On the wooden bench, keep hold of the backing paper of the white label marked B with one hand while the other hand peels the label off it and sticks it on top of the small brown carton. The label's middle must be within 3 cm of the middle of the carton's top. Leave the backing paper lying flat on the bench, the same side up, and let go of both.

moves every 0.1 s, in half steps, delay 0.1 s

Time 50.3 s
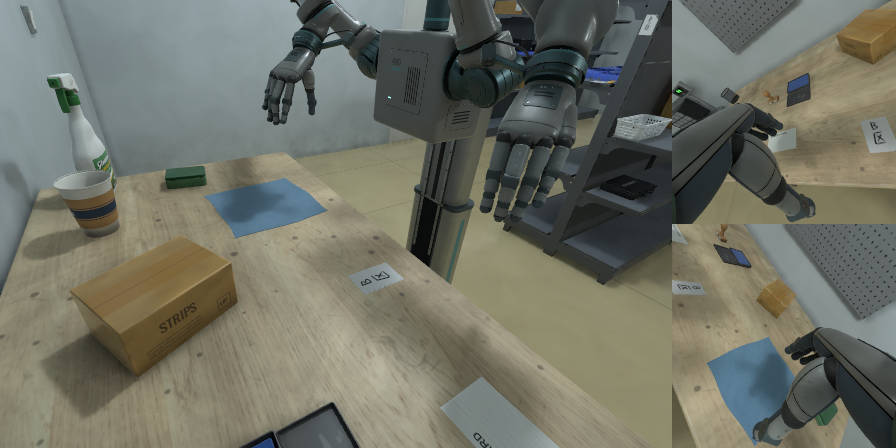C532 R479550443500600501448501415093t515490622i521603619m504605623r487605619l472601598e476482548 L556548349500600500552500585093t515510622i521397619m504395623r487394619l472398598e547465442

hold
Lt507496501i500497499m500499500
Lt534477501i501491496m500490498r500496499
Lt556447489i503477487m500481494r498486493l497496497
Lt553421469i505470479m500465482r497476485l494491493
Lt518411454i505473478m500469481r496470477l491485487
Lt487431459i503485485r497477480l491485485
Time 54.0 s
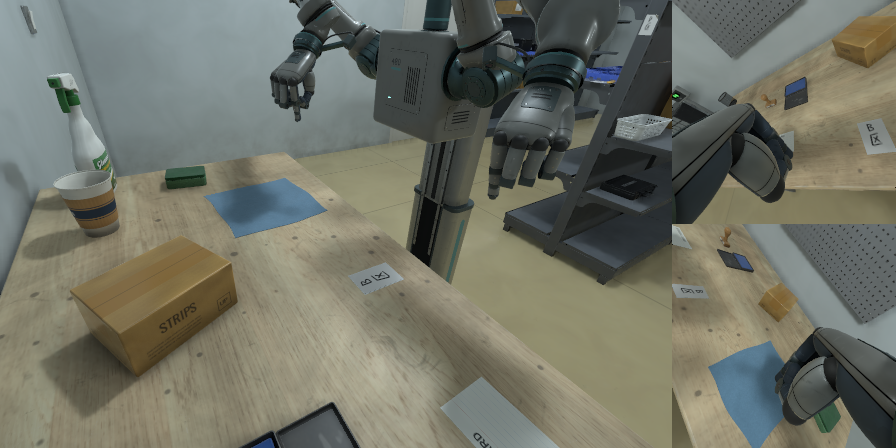C532 R480551440500600498451498413000t522545581i518550619m506537587r491532579l480532571e475482545 L555549350497600499557502582000t521455580i518450619m506464586r491469578l480468571e550463440

R532522431483482502500 L481524511496532515500e539488462
R534524429482480501500 L480526512495532516500e526496454
R532524428482480501500 L480526512496532517500e523500449
R532524428482480501500 L478526511496534517500e523504446
R532524428482480501500 L481526508495534516500e522508444
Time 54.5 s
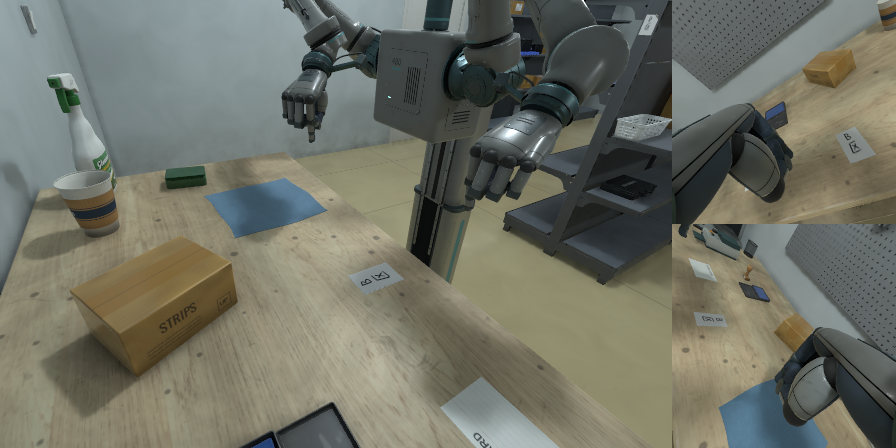C532 R489557421500599484466485407000t522545580i518550619m506536587r491531578l481532571e471485530 L549556353482598498576515563000t521455580i518450619m506464586r491469578l480468571e559460430

R531524430483482502500 L482524509495532516500e521510445
R530524427483482502500 L481524511495532519500e519514441
R530524427482482501500 L478526511495532519500e518518440
R529524429482482501500 L480528509495532516500e515522443
R529524429480482502500 L480528509495532516500e514526444
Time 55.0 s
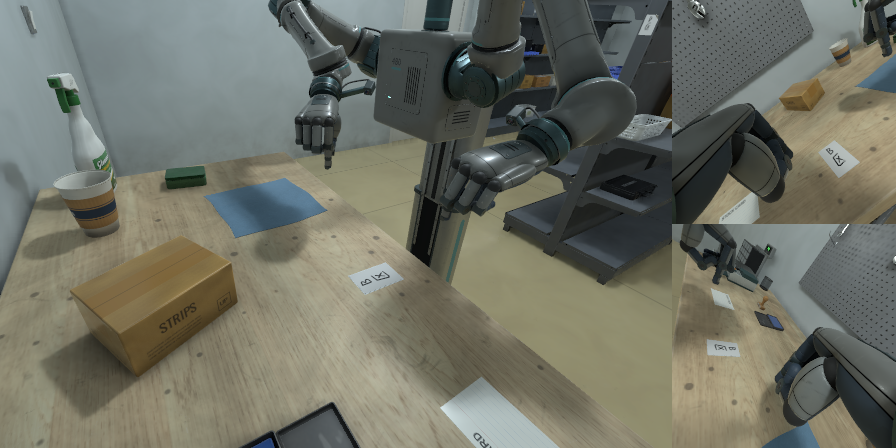C532 R498564401503595469484470406000t522545580i518550619m506536587r491531578l481532571e468496514 L543563356466594501588531536000t521455580i518450619m506464586r491469578l480468571e565463415

R529524429480480502500 L480526509496532517500e513530446
R528524430483480502500 L480524509496532517500e520530447
R529524429483482502500 L481526511495532516500
R529524429482482501500 L480526509495532516500
R529524429482482501500 L481526508495532516500
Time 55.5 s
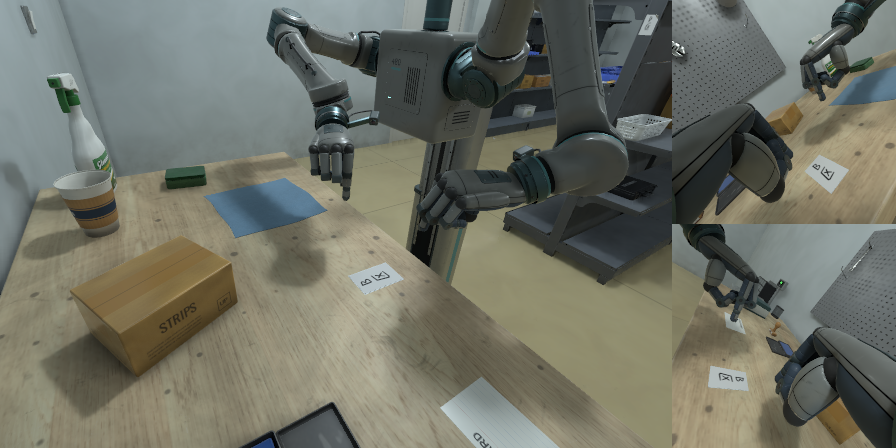C532 R506570381508589456502456410000t522545580i518550619m506536587r491531578l481532571e469512499 L537570359454588509589546506000t521455580i518450619m506464586r491469578l480468571e570471400

R526526429482482503500 L480526509495532516500
R526526429483482502500 L480524509496532515500
R526524429482482501500 L480524509496532515500
R524524435483484502500 L481524508496528515500
R521522442486486502500 L482520506496524515500
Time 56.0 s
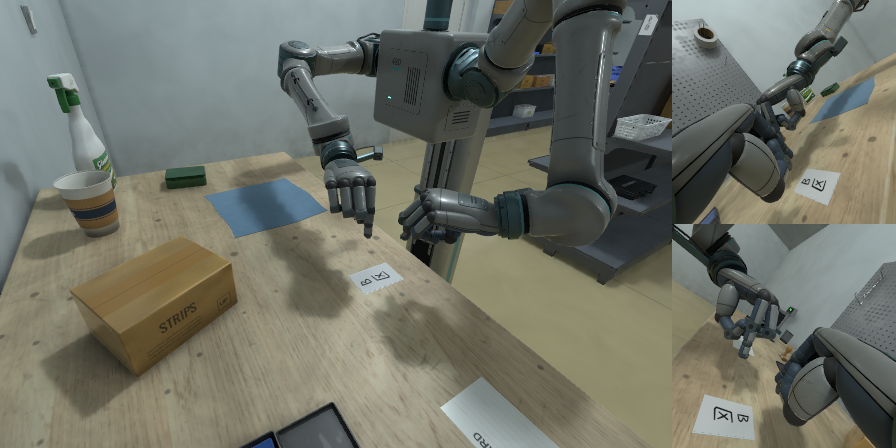C532 R515577361516582445518443420000t522545580i518550619m506536587r491531578l481532571e477530486 L531577362446581521578558478000t521455580i518450619m506464586r491469578l480468571e578481388

R514514460490490500500 L489514504497518510500
R505506484 L496506502
R500500497497500500500
R500498503
hold
